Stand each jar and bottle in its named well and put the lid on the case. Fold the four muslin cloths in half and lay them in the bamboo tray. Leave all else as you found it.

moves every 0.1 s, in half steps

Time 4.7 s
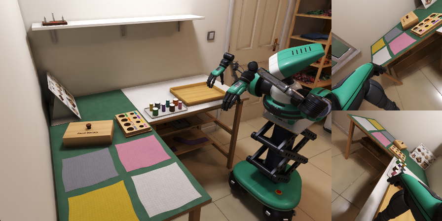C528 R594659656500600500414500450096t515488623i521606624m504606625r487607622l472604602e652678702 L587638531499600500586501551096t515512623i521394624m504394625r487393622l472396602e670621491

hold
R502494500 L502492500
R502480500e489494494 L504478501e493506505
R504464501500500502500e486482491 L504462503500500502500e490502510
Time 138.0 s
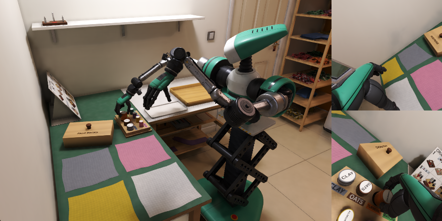C528 R429681584499600499409499458034t514522624i524570625m506573625r490543556l478542551e518600635 L489608478499600500586501550096t515512623i521394624m504394625r487393622l472396602e571607451

hold
hold
R501500496
R502502492
R502502492
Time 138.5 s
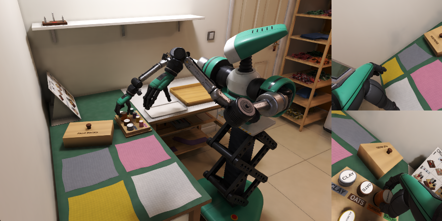C528 R429681583499600499409499458034t514522624i524570625m506573625r490543556l478542551e518600634 L489608478499600500586501550096t515512623i521394624m504394625r487393622l472396602e571607451

hold
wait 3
R500500500
R500502500
R500502500
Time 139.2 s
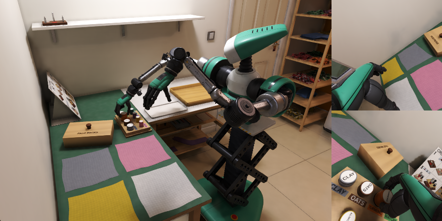C528 R429682583499600499409499458034t514522624i524570625m506573625r490543556l478542551e518600634 L489608478499600500586501550096t515512623i521394624m504394625r487393622l472396602e571607451

R500502502
R500502500
R500504500t502517496m500489496
hold
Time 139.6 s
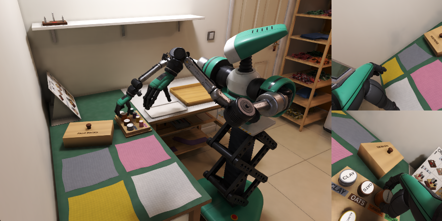C528 R429683583499600499409499458034t514522624i524570625m506573625r490543556l478542551e517600634 L489608478499600500586501550096t515512623i521394624m504394625r487393622l472396602e571607451

R500502500
hold
hold
hold
R502502500
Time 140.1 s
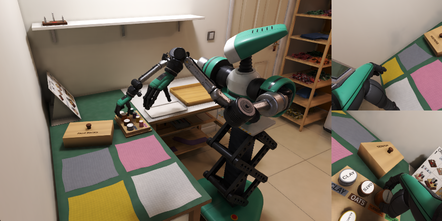C528 R429683583499600499409499458034t515522624i524570625m506572625r490543556l478542551e517600634 L489608478499600500586501550096t515512623i521394624m504394625r487393622l472396602e571607451

R502506500
R502510500
R500510500
R500510500
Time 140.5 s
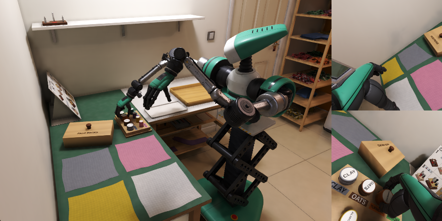C528 R429685583499600499409499458034t515522624i524570625m506572625r490543556l478542551e517601633 L489608478499600500586501550096t515512623i521394624m504394625r487393622l472396602e571607451

R500508498
R502508498
R502508500
hold
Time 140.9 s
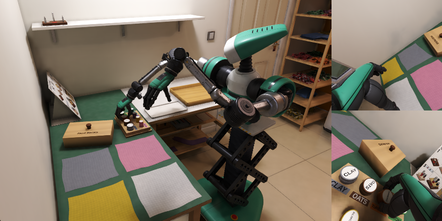C528 R429687583499600499409499458034t515522624i524570625m506572625r490543556l478542551e516601632 L489608478499600500586501550096t515512623i521394624m504394625r487393622l472396602e571607451

hold
hold
R500500500t500509498i499496499m500495498
Rt500499500i500499500m500499500
Ri500501500m500501500
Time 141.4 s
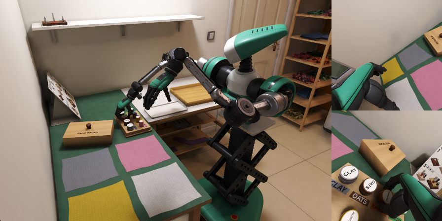C528 R429687583499600499409499458037t515520624i523570625m506573625r490543556l478542551e516601632 L489608478499600500586501550096t515512623i521394624m504394625r487393622l472396602e571607451

Rt500499500i500502500m500502500
Rt500499500i500503500m500503500
Rt500498500i500503500m500503500
Rt500494500i500507500m500506500r500498503l500499503
Rm500504500r500497504
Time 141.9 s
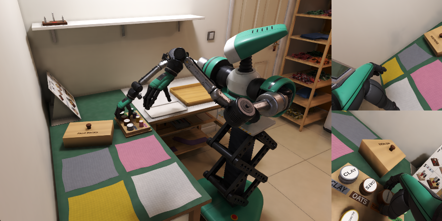C528 R429687583499600499409499458044t515517624i524575625m506577625r490542557l478541551e516601632 L489608478499600500586501550096t515512623i521394624m504394625r487393622l472396602e571607451

Ri500505500r500500505l501498506
Rr500499503l500499504
Rm500501500r500500502l500500503
Rr500500502l500500502
Rr500500502
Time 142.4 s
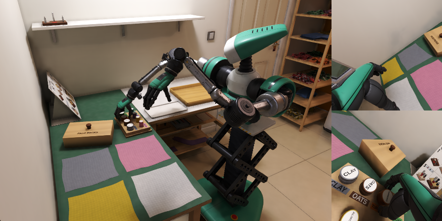C528 R429687583499600499409499458052t515513624i524580625m506580625r490541563l478540558e516601632 L489608478499600500586501550096t515512623i521394624m504394625r487393622l472396602e571607451

Rr500500502
Rr500500502l501500501
R500492500r500500502
R500482500
R500466498r500499501l500500501
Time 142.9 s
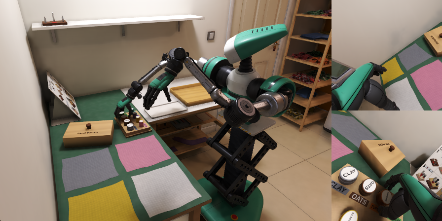C528 R429686583499600499409499458052t515513624i524580625m506581625r490541565l479539559e516601633 L489608478499600500586501550096t515512623i521394624m504394625r487393622l472396602e571607451

R502454500
R500442500t500503500i500499500m500499500
R500440500t500507500i500497500m500497500r500500498l500500498
R500442492500504498500t500502500i500499500m500499500r499500500l500499500
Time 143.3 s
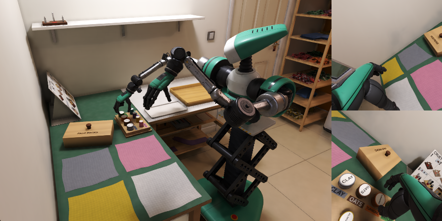C528 R429675583499600499409499458048t515516624i524579625m506579625r490540565l479539559e519599636 L489608478499600500586501550096t515512623i521394624m504394625r487393622l472396602e571607451

R495452483500510498500t500498500r500500501
R493464472502516500500
R493478466502522500500
R493486466500524498500
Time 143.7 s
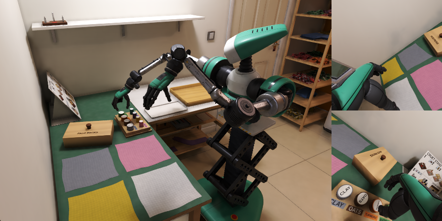C528 R428667578499600500405499469049t515515624i524579625m506579625r490540566l478538560e518594632 L489608478499600500586501550096t515512623i521394624m504394625r487393622l472396602e571607451

R493492472500518498500
R495494483500512500500
hold
hold
